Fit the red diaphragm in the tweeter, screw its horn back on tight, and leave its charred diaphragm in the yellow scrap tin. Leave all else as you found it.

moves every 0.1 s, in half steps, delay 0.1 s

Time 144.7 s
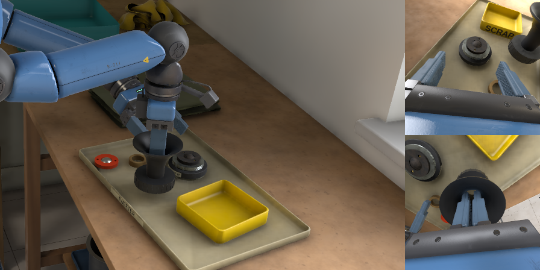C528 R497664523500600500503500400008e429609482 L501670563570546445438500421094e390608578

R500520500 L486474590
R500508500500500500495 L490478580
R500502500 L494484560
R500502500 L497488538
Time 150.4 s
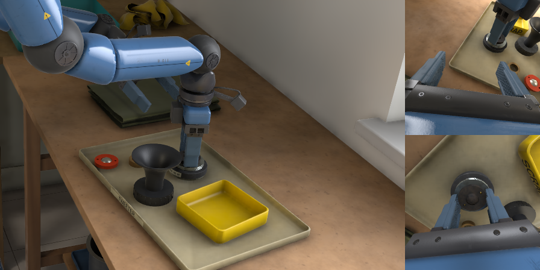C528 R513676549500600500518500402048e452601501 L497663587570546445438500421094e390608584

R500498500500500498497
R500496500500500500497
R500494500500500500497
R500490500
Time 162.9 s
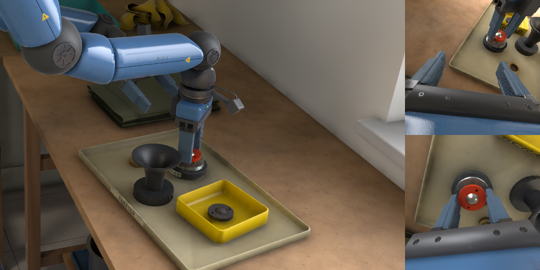C528 R513674549500600500471500404048e451602501 L497663587570546445438500421094e390608584

R500500500
R500502500
R500504500
R500506500
R500506500
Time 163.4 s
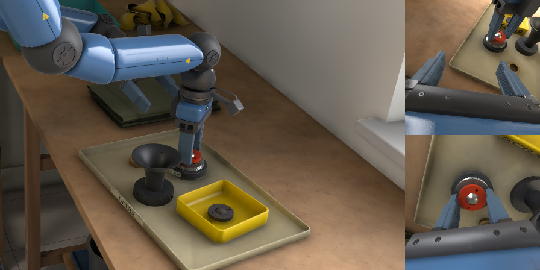C528 R513675549500600500471500404048e451601501 L497663587570546445438500421094e390608584

R500506500
R500508500
R500504500500500500497
R500502500 L500500500
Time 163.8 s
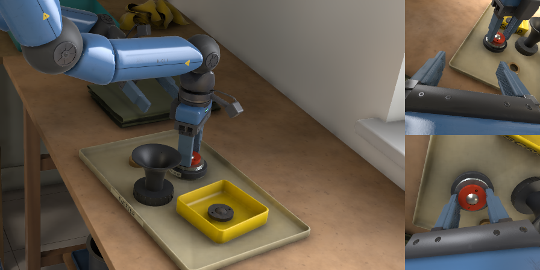C528 R513676549500600500471500404048e451601501 L497663587570546445438500421094e390608584

R500500500500500500497
R500500500500500500497
R500500500500500500497
R500500500500500500497
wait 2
R500500500500500500509
hold
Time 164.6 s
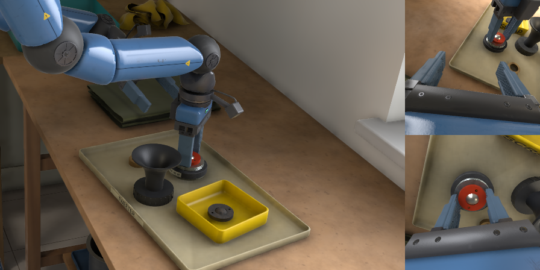C528 R513676549500600500471500404048e452601501 L497663587570546445438500421094e390608584

hold
hold
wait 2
R500496500
R500488500
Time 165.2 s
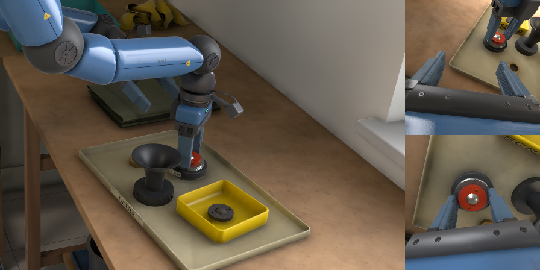C528 R513676549500600500471500404057e452601501 L497663587570546445438500421094e390608584

R500474498
R500458498
R498442498
R496434494500498500460 L500500498
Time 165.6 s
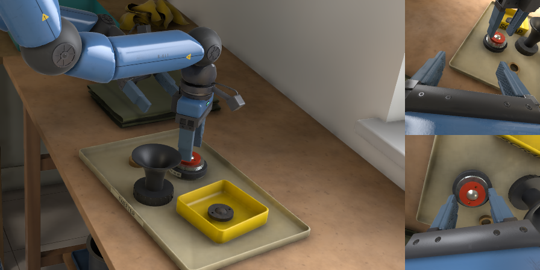C528 R514671549500600500471500404057e451602501 L497663587570546445438500421094e390608584

R485438480500488500460 L502502488
R475448463500478500460 L503506474
R462466439500464500500 L505512454
R450482419498454500460 L506516436
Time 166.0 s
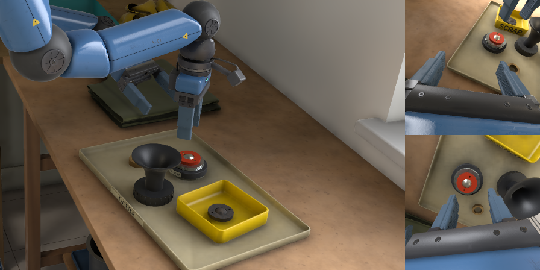C528 R511657545501600500479501402047e446604497 L497664585570546445438500421094e390608583

R448494415498452502467 L510518422
R452500423500456502500 L510520420
R465502445500468500500 L508518430
R479504467498480500500 L507514446
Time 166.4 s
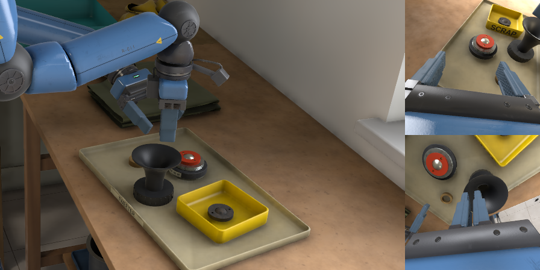C528 R500655528500600501514501401003e433609485 L499668568570546445438500421094e389608579

R492502486 L505510466
L504506482
L502502492
hold
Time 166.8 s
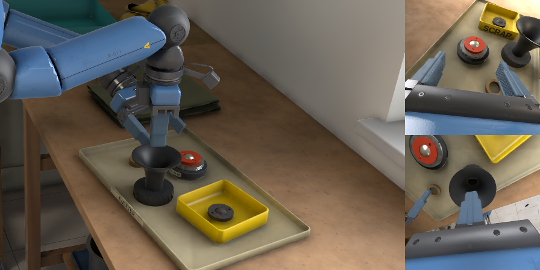C528 R497655523500600500523500403000e429609483 L501671560570546445438500421094e389608578

hold
hold
R500508498
R500516500500498500500
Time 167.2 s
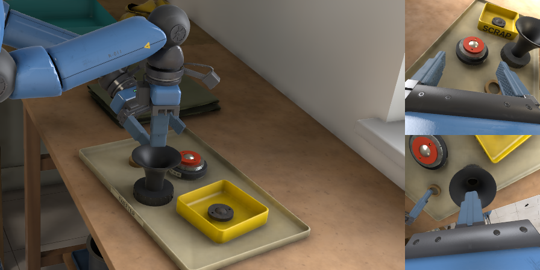C528 R497655523500600500522500403000e429609483 L501671559570546445438500421094e389608578

R500528500
R500536500
R498544498
R500544498502498500500
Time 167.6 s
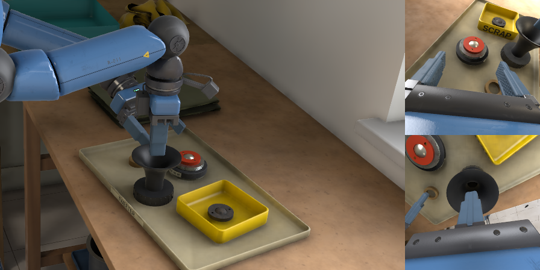C528 R497661523500600500523500403000e429609482 L501671560570546445438500421094e389608578

R500536498
R500526500
R500516500
R500508500500500500513
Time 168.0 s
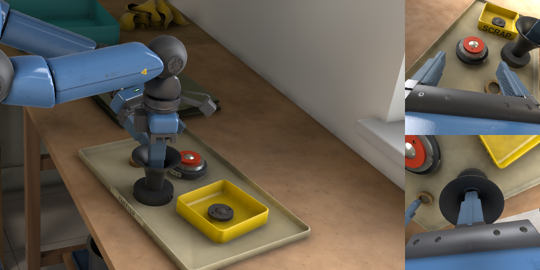C528 R497669523500600500524500403000e428609482 L501671560570546445438500421094e389608578

R500504500500504500500
R500500500500508500500
R500500500500506500500
hold
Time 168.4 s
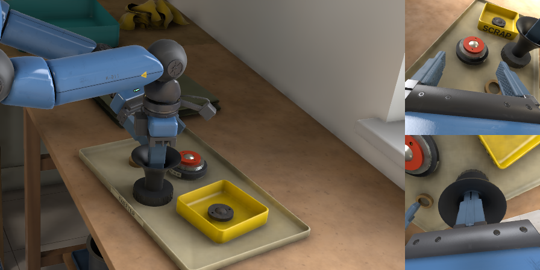C528 R497671523500600500521500402002e428609482 L501671560570546445438500421094e389608578

hold
hold
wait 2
R500496500
R500490500
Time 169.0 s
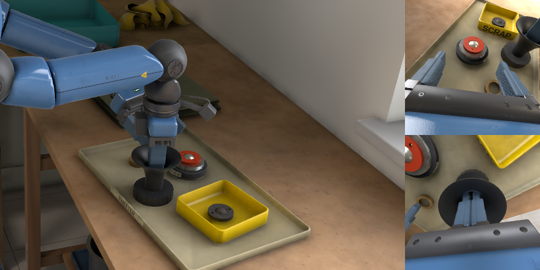C528 R497671523500600500520500402005e429609482 L501671560570546445438500421094e389608578

R500478500
R500466502
R502456506
R508452516500498500500
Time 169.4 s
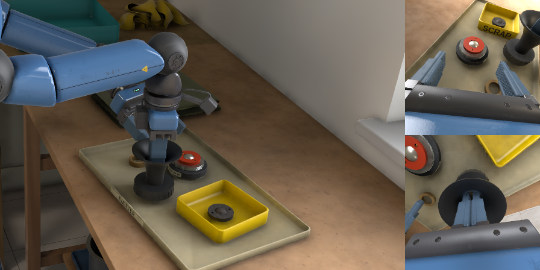C528 R497666523500600500520500402005e429609482 L501671560570546445438500421094e389608578

R519458532500496500500
R529470547500492500500
R540484563500490500500
R544494573500488500500
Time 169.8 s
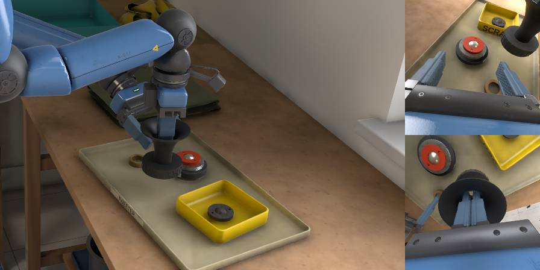C528 R501657530500600501524500403005e435608486 L501671559570546445438500421094e389608578

R544502571500488500500
R540506561500490500500
R529510545500494500500
R519516532500496498500
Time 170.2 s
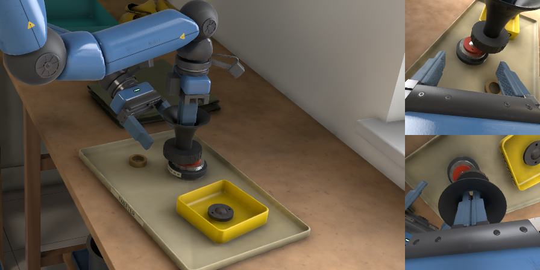C528 R511658545500600500532500405005e447604497 L501671560570546445438500421094e389608578

R508518516
R502514504502498500500
R500510500
R500506500
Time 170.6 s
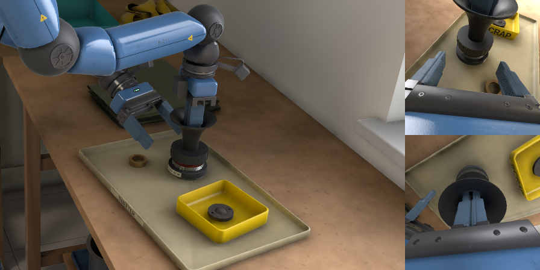C528 R513661549500600500534500406005e450602500 L501671560570546445438500421094e389608578

R500502500
hold
hold
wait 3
R498498500
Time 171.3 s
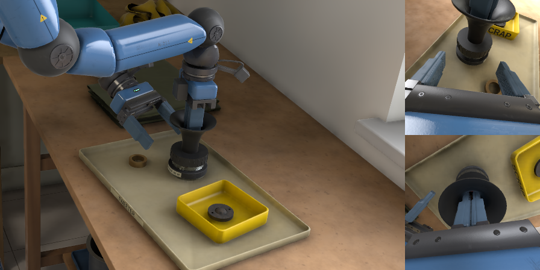C528 R513662549500600500534500406005e450602500 L501671560570546445438500421094e389608578

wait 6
R500500500
R500502500
R500506500
R500506500
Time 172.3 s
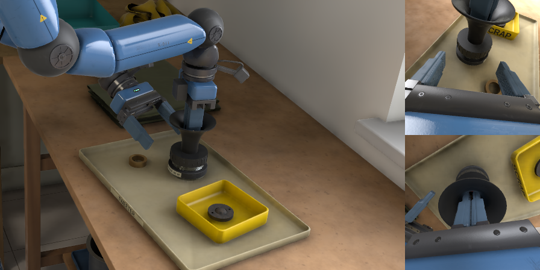C528 R513663549500600500534500406005e450602500 L501671560570546445438500421094e389608578

R500506500
R500506500
R500506498
R500502500
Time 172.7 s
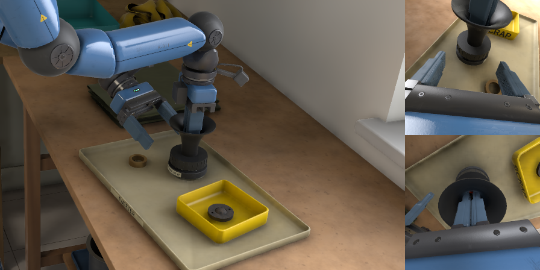C528 R513664549500600500534500406005e450602500 L501671560570546445438500421094e389608578

hold
hold
hold
R500502500500512500500 L504502496
R500502500500526500500 L510506492
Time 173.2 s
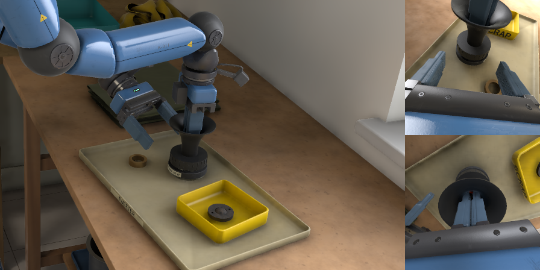C528 R513664549500600500533500406005e450602500 L501671559570546445438500421094e389608578

R500502500500546500500 L518510488
R500502500500566500500 L526514481
R500502500500584500500 L531520475
R500502500500598500500 L535522473
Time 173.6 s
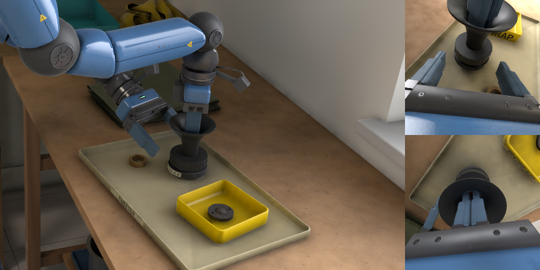C528 R513664549500600500493500400005e450602500 L505674556570546445438500421094e394607578

R500502500500602500500 L533520473
R500502500500602500500 L531518477
R500502500500602500500 L526516481
R500502500500602500500 L518512488500500500500
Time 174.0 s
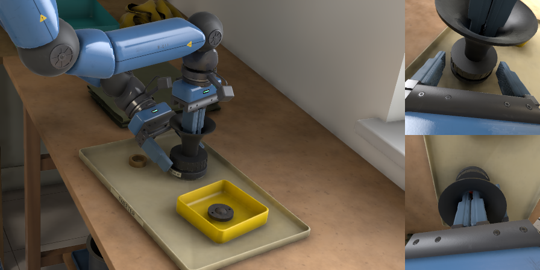C528 R513665549500600500426500433005e450602500 L512678550570546445438500421094e406604577

R500502500500604500500 L510506492
R500502500500604500500 L506502496500500500477
R500502500500602500500 L502502498
R500502500500602500500
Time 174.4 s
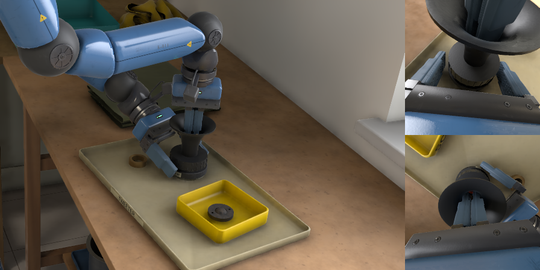C528 R513665549500600500400500505005e450602500 L514679549570545445438500421094e412601577

R500502500500602500500
R500502500500602500500 L502500500
R500502500500604500500
R500502500500602500500
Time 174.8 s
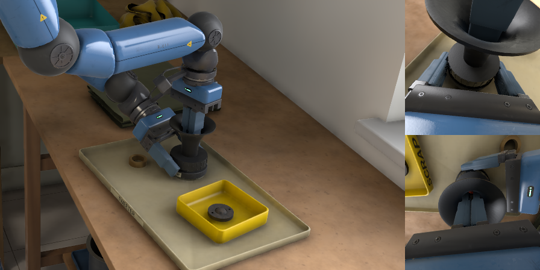C528 R513665549500600500433500574005e450602500 L514680548570545445438500421081e413601577

R500502500500600500500
R500502500500602500500
R500502500500602500500
R500502500500602500500
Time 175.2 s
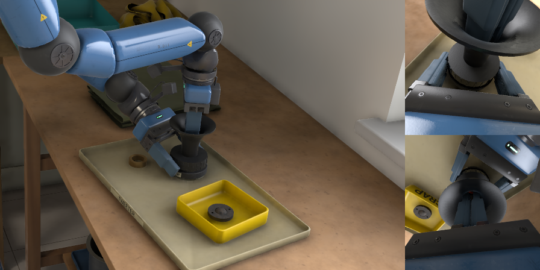C528 R513665549500600500504500600005e450602501 L514680549570546445438500421081e413601577

R500502500500602500500
R500502500500602500500
R500502500500602500500
R500502500500602500500
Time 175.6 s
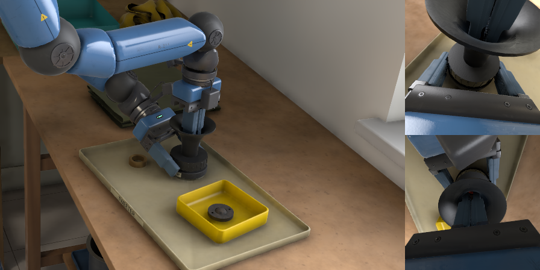C528 R513665549500600500573500568005e451602501 L514680549570546445438500421081e413601577

R500502500500600500500
R500502500500600500500
R500502500500602500500
R500502500500598500500
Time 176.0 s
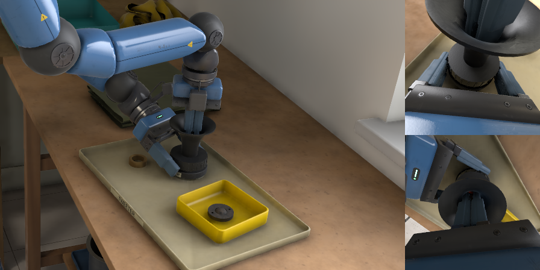C528 R513665549500600500600500498005e451602501 L514680549570546445438500421081e413601577

R500502500500582500500
R500502500500560500500
R500502500500532500500
hold
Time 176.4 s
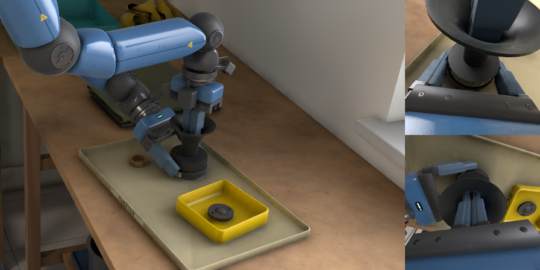C528 R513665550500600500584500446005e451602500 L514680549570546445438500422081e413601577

R500502498500502500500
R500502498500500500495
hold
R498500500
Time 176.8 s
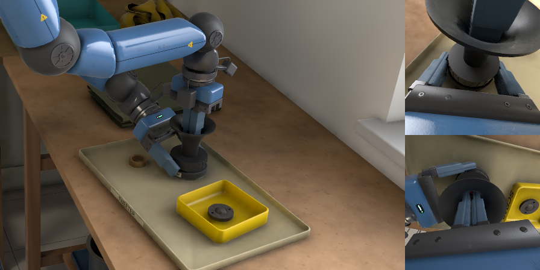C528 R513665550500600500583500444006e451602500 L515680549570546445438500422081e413601577

hold
R500500500500498500500
R500496500500492500500
R500490500500484500500
